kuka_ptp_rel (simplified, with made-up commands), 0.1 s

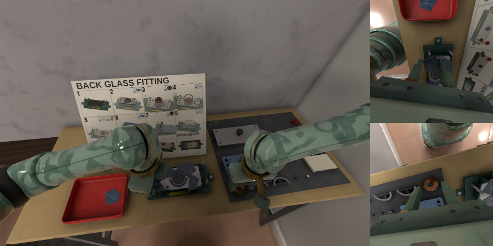R joints 94 52 -119 136 88 -83 113, 311 -205 43, 0 0 -100, 1 100 0, 50. L joints 60 24 -73 125 110 -138 38, 338 59 88, 5 -2 -100, 96 -27 5, 42. Torso joints 313. Base. Head -7 49. Camera 154 -10 546, 66 -8 -75, -12 -99 0

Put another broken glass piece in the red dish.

R: PTP_REL {A1 -0.16, A2 -0.09, A3 -0.02, A4 -0.13, A5 -0.13, A6 0.07, A7 -0.01}
L: PTP_REL {A1 -2.38, A2 5.03, A3 3.01, A4 2.42, A5 -0.17, A6 0.52, A7 -3.98}
L: GRIP(38.9)
SET_torso({t1 0.9})
